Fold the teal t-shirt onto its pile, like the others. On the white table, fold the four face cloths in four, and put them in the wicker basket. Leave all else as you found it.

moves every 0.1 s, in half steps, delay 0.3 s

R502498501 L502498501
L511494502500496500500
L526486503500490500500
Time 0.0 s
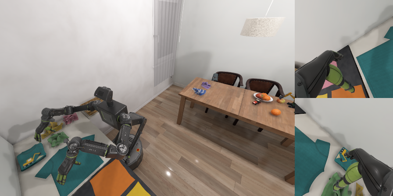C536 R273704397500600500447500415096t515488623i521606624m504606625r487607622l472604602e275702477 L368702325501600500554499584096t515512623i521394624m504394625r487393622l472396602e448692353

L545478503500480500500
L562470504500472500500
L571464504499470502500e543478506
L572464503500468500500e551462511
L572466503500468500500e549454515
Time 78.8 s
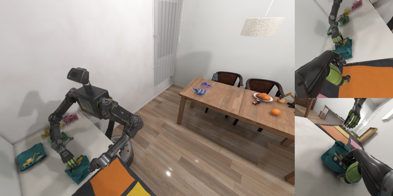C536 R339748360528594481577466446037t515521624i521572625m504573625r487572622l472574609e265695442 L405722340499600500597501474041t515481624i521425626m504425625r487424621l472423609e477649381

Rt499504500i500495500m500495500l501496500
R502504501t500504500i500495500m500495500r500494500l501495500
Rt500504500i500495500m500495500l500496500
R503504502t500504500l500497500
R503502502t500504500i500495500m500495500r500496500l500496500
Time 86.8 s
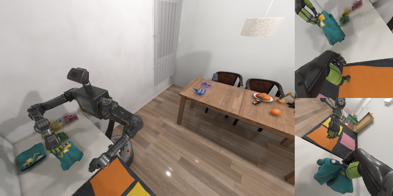C536 R338689358500600500565500424000t515539623i521555625m504554625r487549622l472550609e261651422 L405722340499600500597501474041t515481624i521425626m504425625r487424621l472423609e477649381

R481480505500528500500
R481480505500528500500
R483480506500528500500
R484484507500528500500
R484488507500528500500
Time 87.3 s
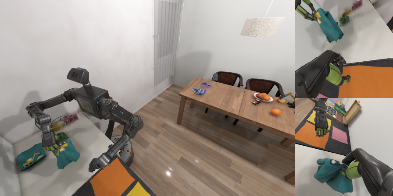C536 R334685359500600500543500410000t515539623i521555625m504554625r487549622l472550609e259647424 L405722340499600500597501474041t515481624i521425626m504425625r487424621l472423609e477649381

R484490507500530500500
R486492508500530500500
R487496506499528502500
R487496506500528500500
R486496508500528500500
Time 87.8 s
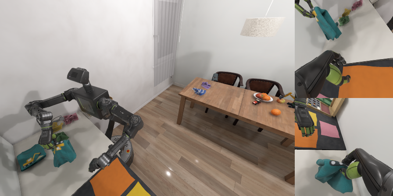C536 R329682360500600500517500401000t515539623i521554625m504554625r487549622l472550609e259644424 L405722340499600500597501474041t515481624i521425626m504425625r487424621l472423609e477649381

R486494508502528501500e506488494
R486496508502528501500t504525489e508482493
R487494506500528500500e509490492
R487496506500528500500r500499500e509494492
R487494506500528500500
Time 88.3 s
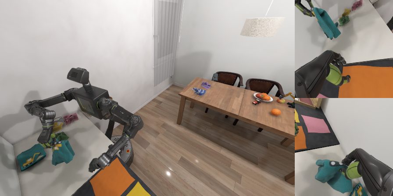C536 R326681361500600500491500400000t515539623i521554625m504554625r487549622l472550609e260642423 L405722340499600500597501474041t515481624i521425626m504425625r487424621l472423609e477649381

R486496508500528500500
R486494508500528500500m500492497
R484496507499528502500i499484494
R486496508500528500500t504525488
R486496508500528500500t504526488i499483493r501499500
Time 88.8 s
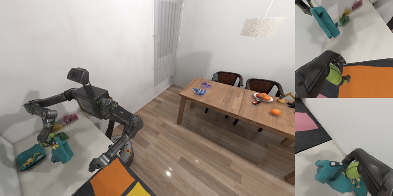C536 R322680362500600500465500406000t514539623i521554625m504554625r487549622l472550609e262639421 L405722340499600500597501474041t515481624i521425626m504425625r487424621l472423609e477649381

R487494506500528500500m501492496l500499500e511482493
R490496506502522501500e513472494
R493496505500516500500e508474498
R494498506500510500500i495486494
hold
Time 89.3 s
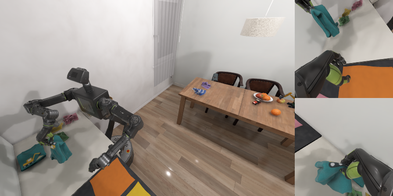C536 R319680363500600500442500419000t514540623i524553625m504554625r488548622l472550609e264637420 L405722340499600500597501474041t515481624i521425626m504425625r487424621l472423609e477649381

hold
Ri496485493
Rr500499500
hold
hold
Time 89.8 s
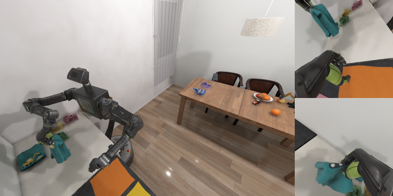C536 R318679364500600500435500424000t513540623i523552626m504554625r488548622l472549609e265634419 L405722340499600500597501474041t515481624i521425626m504425625r487424621l472423609e477649381

hold
hold
hold
hold
hold
